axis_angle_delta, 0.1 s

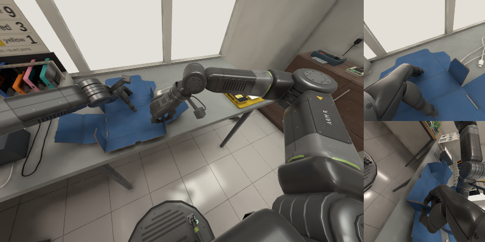R 478 -118 50, 21 -6 -98, 4 100 -5, 0, tips 18 37 106, 20 51 108, 6 45 62, -10 43 56, -22 42 51. L 669 -23 18, 6 -42 -91, -100 0 -7, 96, tips 16 12 123, 21 -106 124, 4 -106 125, -10 -108 121, -28 -104 102. Base. Head -24 40. Camera 181 -35 448, 53 -31 -79, -40 -91 9

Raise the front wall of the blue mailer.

right position: 2.3 -0.1 0.0; rotation: 0.02 1.00 -0.05 9.4; thumb: 0.1 1.0 -0.5; index: 0.2 -1.0 -0.6; middle: 0.0 0.0 0.0; ring: 0.0 0.0 0.0; little: 0.1 -0.1 0.1
left position: -0.2 0.0 -1.1; rotation: -0.10 0.99 -0.11 1.4; gripper: 9.6; thumb: -0.1 -0.1 0.0; index: 0.0 0.0 0.0; middle: 0.0 0.0 0.0; ring: -0.5 0.3 0.2; little: 0.0 0.0 0.0
base: 0.0 0.0 0.0
